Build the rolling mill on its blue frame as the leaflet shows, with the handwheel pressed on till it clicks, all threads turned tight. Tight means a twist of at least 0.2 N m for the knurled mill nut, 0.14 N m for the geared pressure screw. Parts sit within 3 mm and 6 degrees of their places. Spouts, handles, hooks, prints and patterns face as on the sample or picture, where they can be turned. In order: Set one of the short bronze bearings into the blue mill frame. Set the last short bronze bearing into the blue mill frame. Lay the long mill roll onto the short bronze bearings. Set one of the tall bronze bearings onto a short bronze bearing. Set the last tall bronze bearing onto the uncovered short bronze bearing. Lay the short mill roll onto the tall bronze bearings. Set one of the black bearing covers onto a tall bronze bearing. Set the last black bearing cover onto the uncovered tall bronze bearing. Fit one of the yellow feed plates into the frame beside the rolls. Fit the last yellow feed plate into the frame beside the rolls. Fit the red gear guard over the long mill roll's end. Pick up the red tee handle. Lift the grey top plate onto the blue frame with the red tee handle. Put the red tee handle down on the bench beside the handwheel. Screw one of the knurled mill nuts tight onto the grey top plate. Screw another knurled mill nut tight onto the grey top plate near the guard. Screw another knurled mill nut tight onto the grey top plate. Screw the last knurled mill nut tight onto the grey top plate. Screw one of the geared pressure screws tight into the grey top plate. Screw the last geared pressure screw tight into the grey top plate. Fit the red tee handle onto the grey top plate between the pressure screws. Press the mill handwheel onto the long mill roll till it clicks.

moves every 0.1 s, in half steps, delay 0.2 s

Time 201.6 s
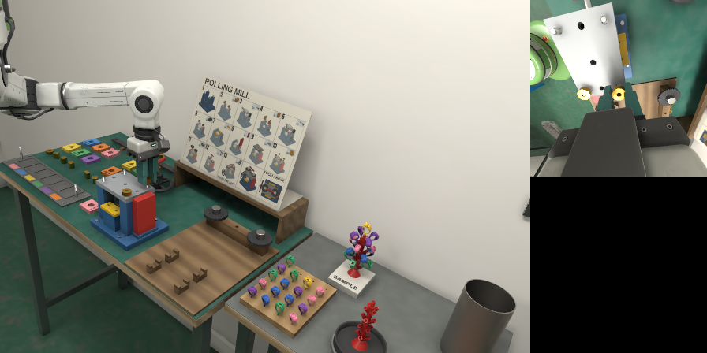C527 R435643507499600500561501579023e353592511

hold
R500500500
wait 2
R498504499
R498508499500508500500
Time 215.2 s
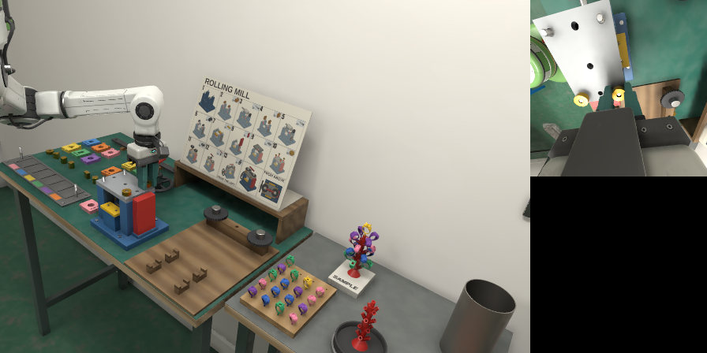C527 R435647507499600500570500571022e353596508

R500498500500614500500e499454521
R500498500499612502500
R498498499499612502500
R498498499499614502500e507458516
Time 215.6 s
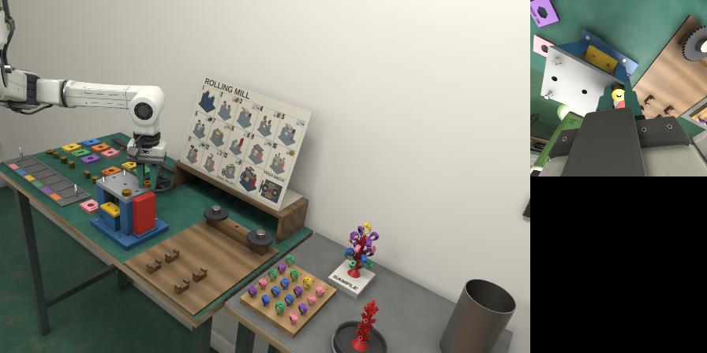C527 R435647507500600501599500485022e353585514

R498498499499614502500
R498498499499612502500
R498498499499612502500e509462512
R498498499499614502500
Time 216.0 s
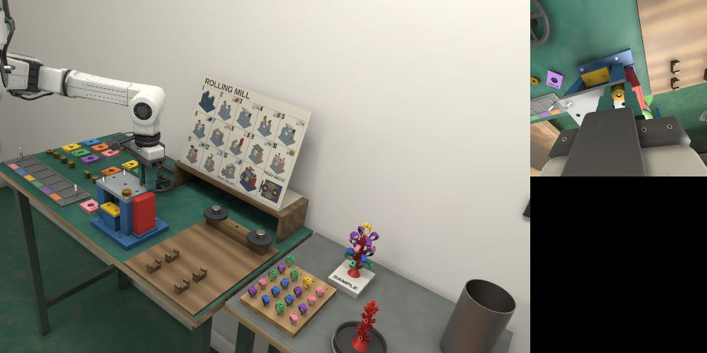C527 R435647507500600500563500423022e353578516

R497498501501614503500
R497498501501614503500e511468509
R497498501501612503500
R497498501501612503500
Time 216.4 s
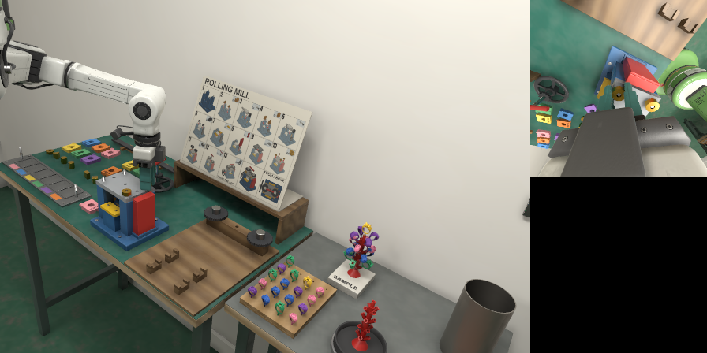C527 R435647507500600500485500401022e355572518

R497498501501614503500e503494502
R499498502501614503500
R499498502499612502500
R499498502499612502500e503504499
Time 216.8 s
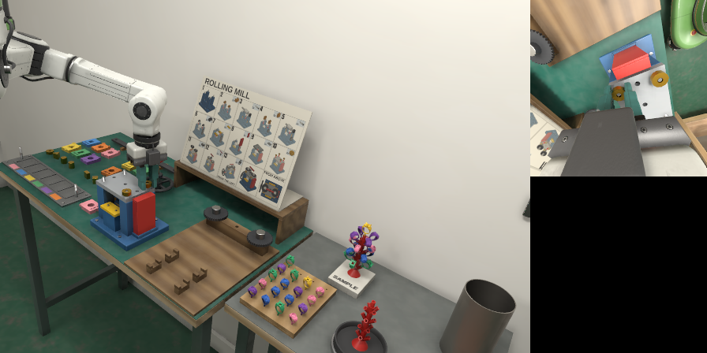C527 R435647507500600500411500454022e356567519

R499498502502606501511
R499498502502568501500
hold
hold
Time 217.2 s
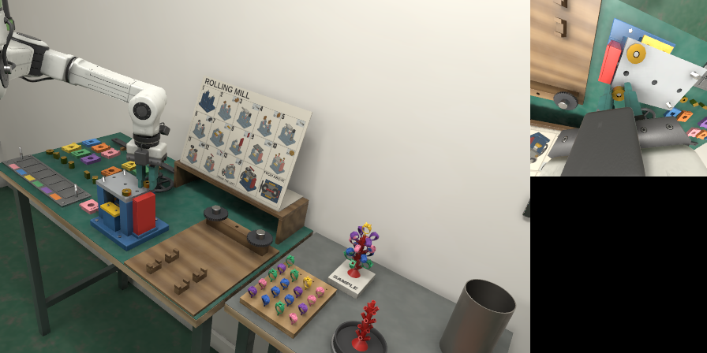C527 R435647507500600501404500529022e356567520

hold
hold
R500500500500494500500
R500500500500458500500
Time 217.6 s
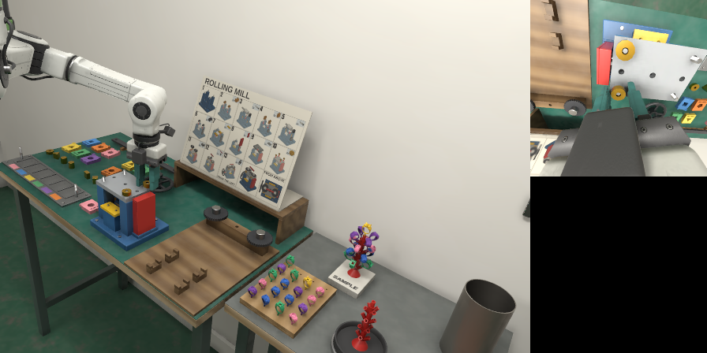C527 R435647507500600501406500534033e356566520

R500500500500416500500
R501500498500398500500
R500500500500394500500
R498500499500394500500
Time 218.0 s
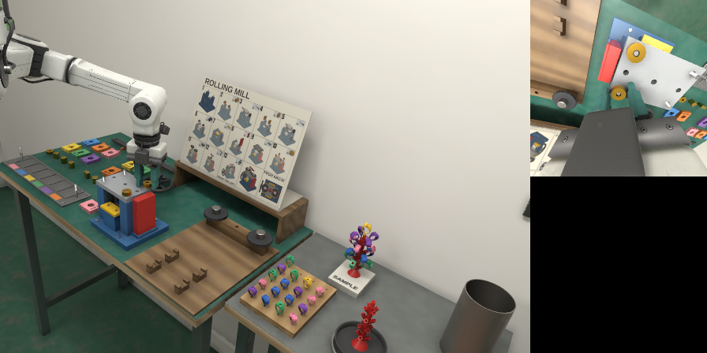C527 R435647507500600500400500503033e356569519

R500500500501394498500
R500500500503394499500e496528491
R501498498500394500500
R501498498500394500500
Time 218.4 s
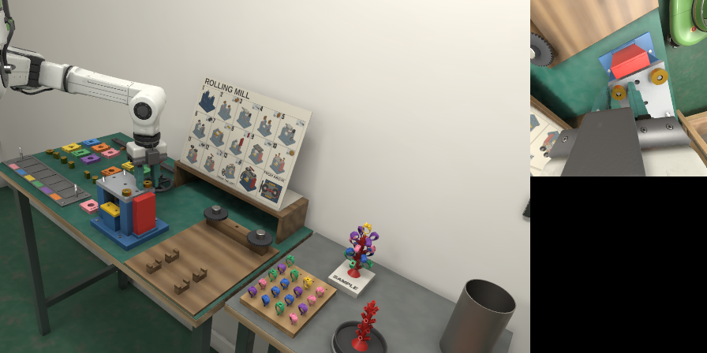C527 R435647507500600500427500432033e354577517

R500500500500394500500e496534488
R500500500500394500500
R498500499500394500500
R498500499502394501500
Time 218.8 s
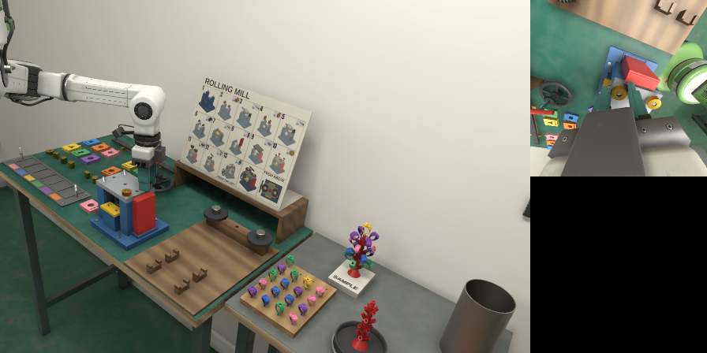C527 R435647507500600500497500400033e353584514

R500500500502394501500e500536484
R502500501501394498500
R500500500501394498500
R501498498500394500500e500516493
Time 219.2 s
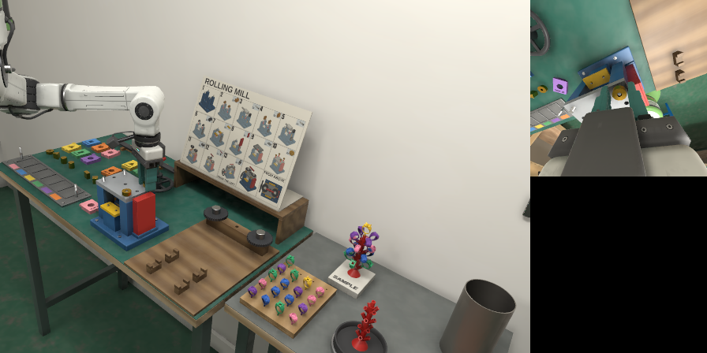C527 R435647507499600500575501434033e353594509

R500498500500394500500e502498501
R500500500502396501500e501496503
R500500500501394498500e499496502
R500500500501394498500e498500499
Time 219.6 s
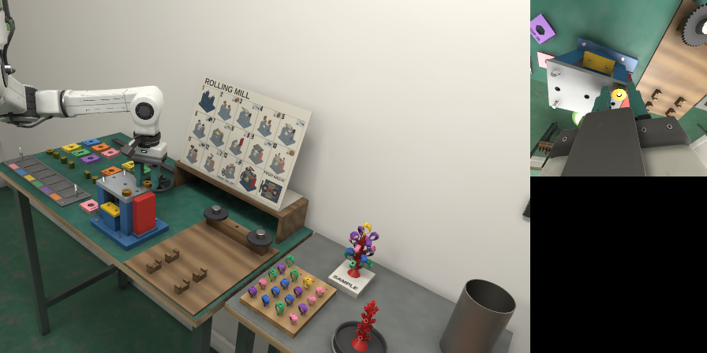C527 R435647507499600500600501507033e353597508

R498498499500394500500e500502500
R501498498500394500500e502506497
R500500500501402498500
R500500500500438500500
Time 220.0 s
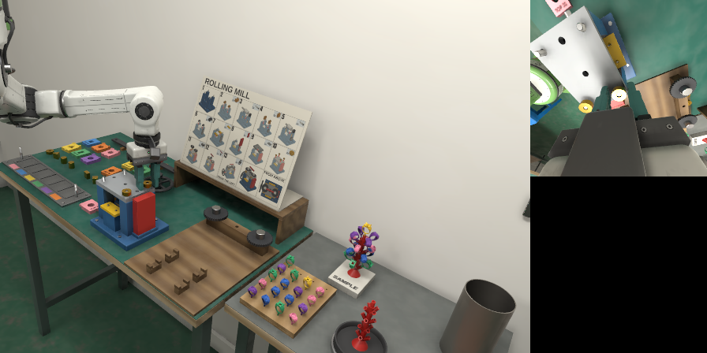C527 R435647507499600500573500568033e353597508

R498500499500476500500
hold
R500500500500500500467
Re501492505
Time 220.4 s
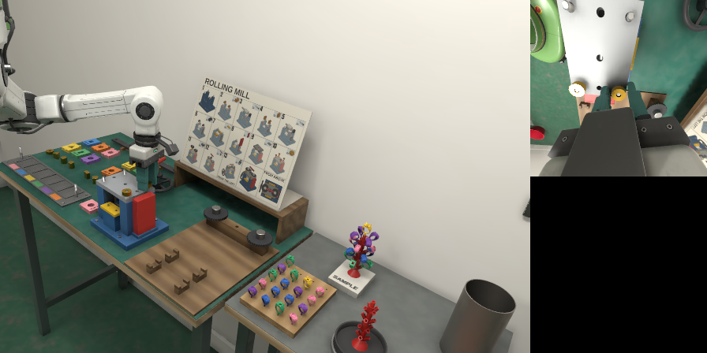C527 R435647507500600500534500594033e353600506

hold
R498498499
hold
hold
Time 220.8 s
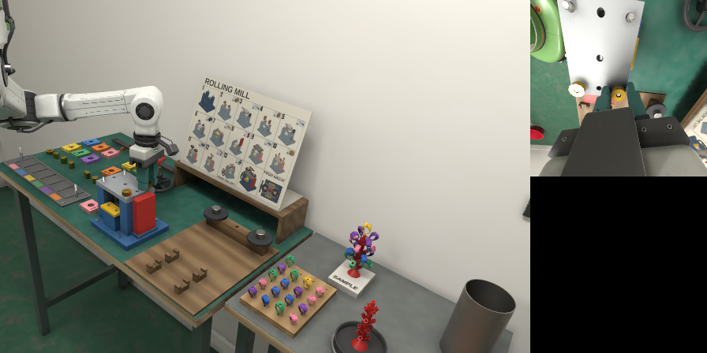C527 R435647507499600500533500594026e353600507

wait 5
R500496500
hold
hold
R500498500500546500500
R500498500500590500500
R500498500500606500500e496452526
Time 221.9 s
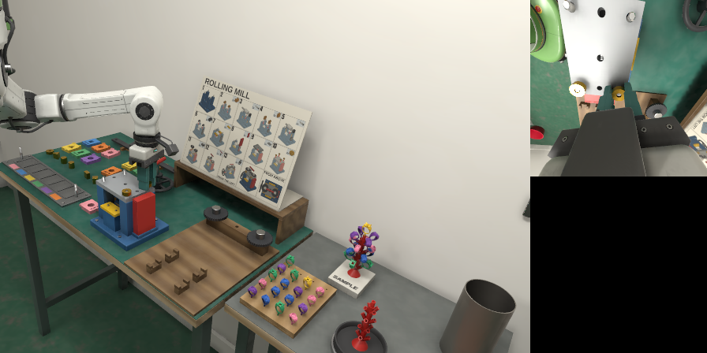C527 R435647507499600500537500593022e353600507

R500498500500608500500
R500498500500608500500
R500498500500608500500e502456520
R498498499499608502500
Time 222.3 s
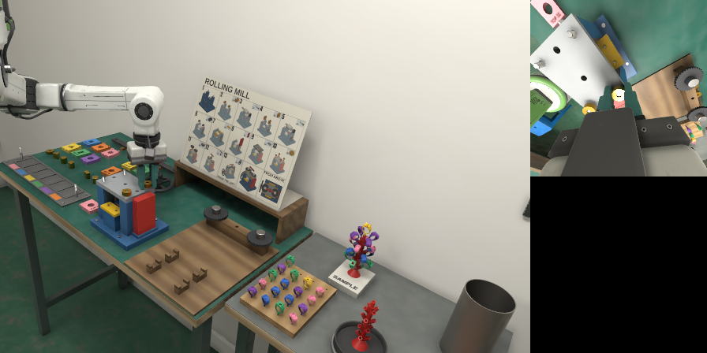C527 R435647507500600500592500540022e352591511

R498498499499608502500
R498498499499608502500e505460515
R498498499499608502500
R498498499501608503500
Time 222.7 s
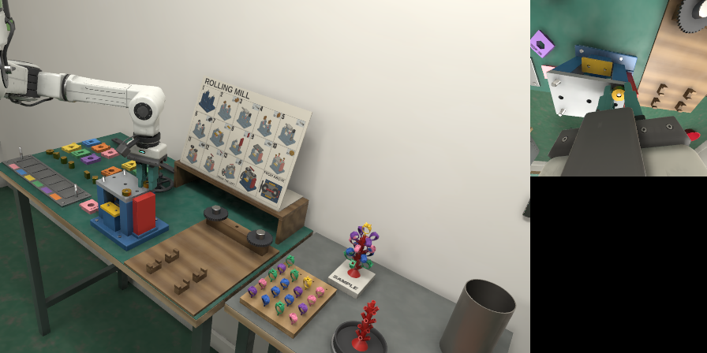C527 R435647507500600500588500453022e353581515

R498498499501608503500e511462513
R498498499501608503500
R497498501501608503500
R497498501501608503500e508468510
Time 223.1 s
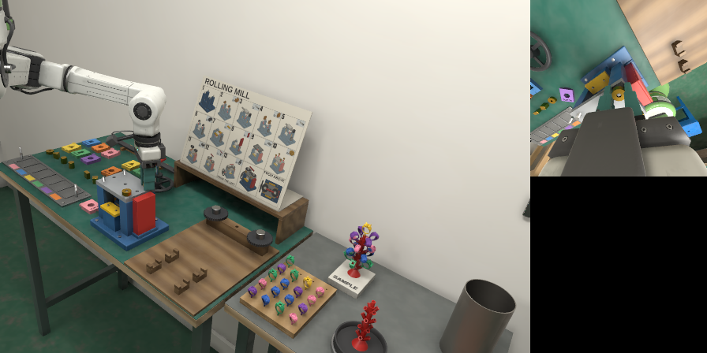C527 R435647507500600500537500407022e354575517

R497498501501608503500
R497498501501608503500
R497498501501608503500
R497498501502608501500e502496501
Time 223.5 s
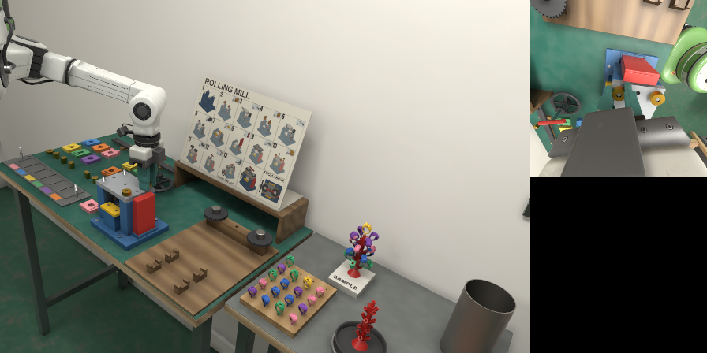C527 R435647507500600500450500413022e356568519

R497498501502608501500
R499498502502608501500e502496501
R499498502502604501500e497508498
R499498502502576501500
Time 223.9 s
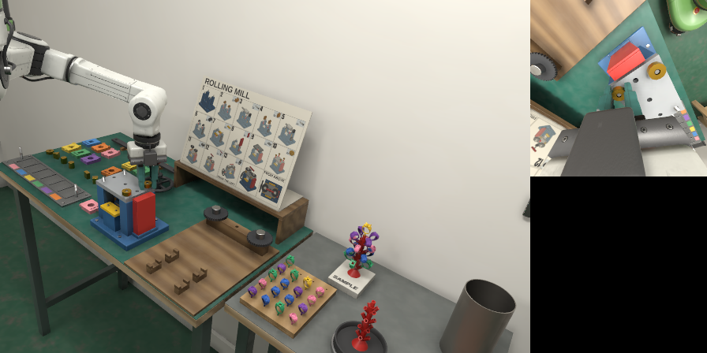C527 R435647507500600500406500465022e356567520

R499498502502546501500
R499498502502534501500
R499498502502530501500
R499498502502530501500
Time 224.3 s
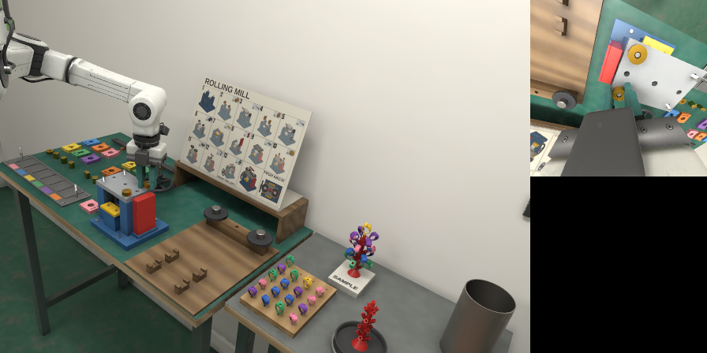C527 R435647507500600500401500515022e356568519

R499498502502530501500
R499498502502530501500
R499498502502530501500
R499498502502530501500e497510498
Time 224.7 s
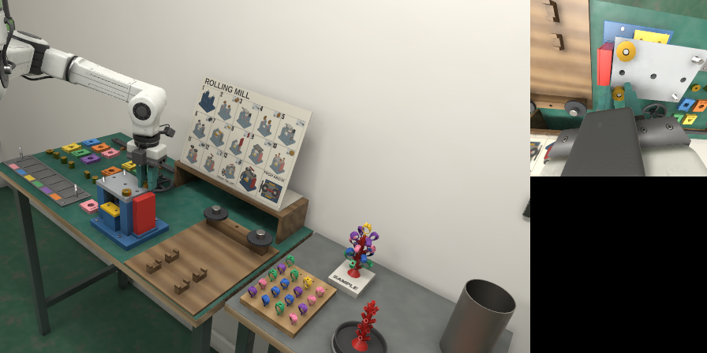C527 R435647507500600500407500537022e356567520

R499498502502530501500e496520495
R499498502502530501500
R499498502502530501500
R499498502502528501500
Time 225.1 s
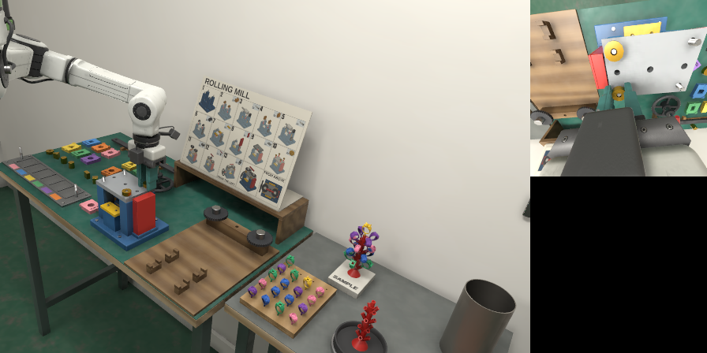C527 R435647507500600500419500559022e356569519

R499498502502528501500
R499498502502530501500
R499498502502530501500
R499498502501532503500
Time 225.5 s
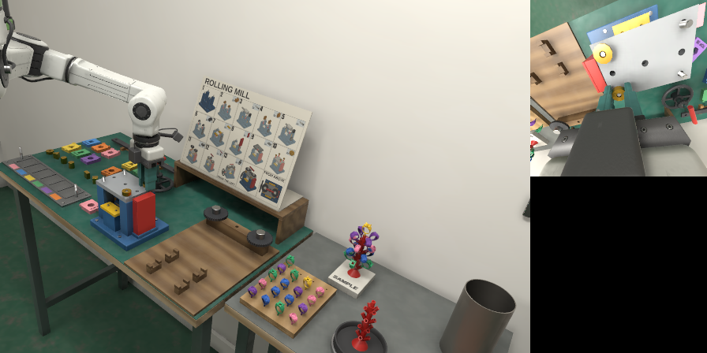C527 R435647507500600500431500573022e356568519

R499498502501530503500
R500500500500490500500
hold
hold
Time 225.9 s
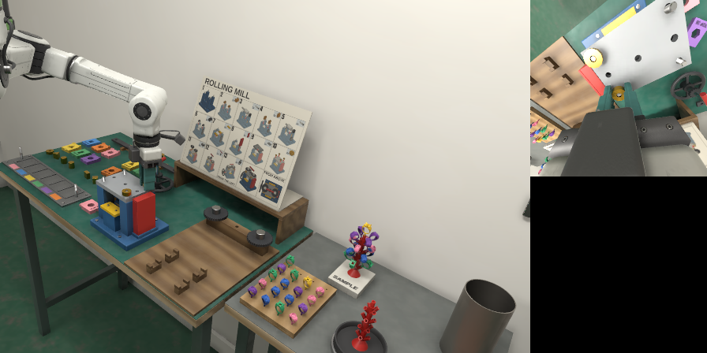C527 R435647507499600500445500584022e357566520

hold
hold
R500500500500514500500
R500500500500526500511
R500500500500524500500
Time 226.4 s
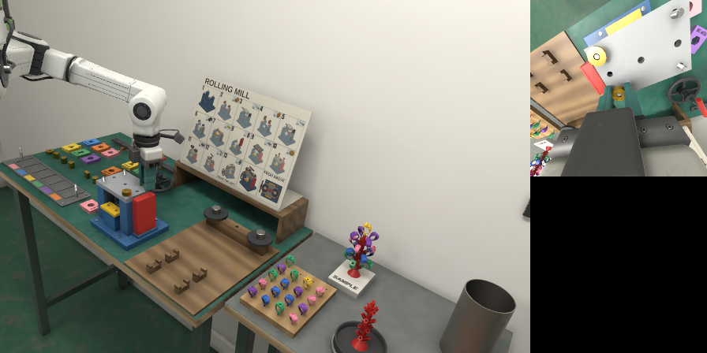C527 R435647507500600500440500580022e356567520

hold
hold
hold
hold
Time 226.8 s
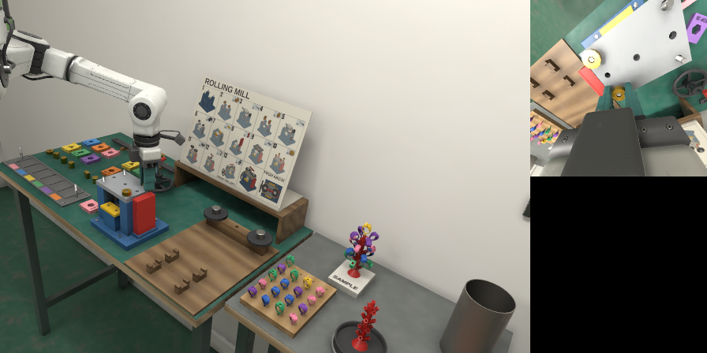C527 R435647507500600500449500586028e356566520

R500496500
R500482500e494500499
R501466498501496498500e489496498
R507460500501478498500e498500499
R518462501501458498497e504508500
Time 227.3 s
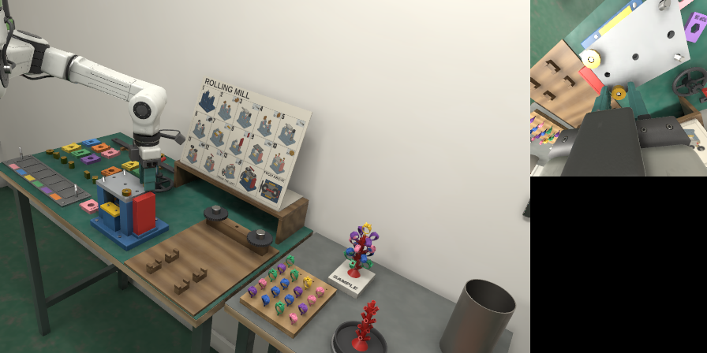C527 R435646507500600500450500587033e356566520

R534472502501442498500
R546486505501434498500
R555498505501430498500
R555506505502430497500
